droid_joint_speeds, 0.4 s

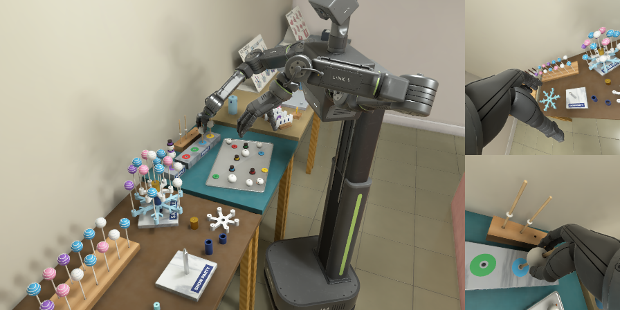R joints 56 55 -89 85 33 -72 117, 515 -406 99, 3 2 -100, 40 -92 -1, 31, tips 13 18 104, 20 62 105, 5 62 105, -9 36 47, -19 35 43. L joints 19 114 1 118 103 -64 29, 427 376 532, 0 0 -100, -100 0 0, 81, tips 13 10 103, 18 -89 104, 3 -90 105, -11 -90 102, -24 -88 86. Torso joints 893. Base. Camera 656 1269 1058, -15 -82 -56, -99 17 0

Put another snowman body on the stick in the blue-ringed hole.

[0.00, 0.00, 0.00, 0.00, 0.00, 0.00, 0.00, 0.56, -0.004, -0.051, 0.013, 0.003, 0.031, 0.005, -0.002, 0.026, 0.006, 0.000, 0.000, 0.000, 0.000, 0.000, 0.000, 0.00, 0.00, 0.00, 0.00, 0.00, 0.00, 0.00, 0.00, 0.000, 0.000, 0.000, 0.000, 0.000, 0.000, 0.000, 0.000, 0.000, 0.000, 0.000, 0.000, 0.000, 0.000, 0.000, 0.000, 0.000, 0.000, 0.000]
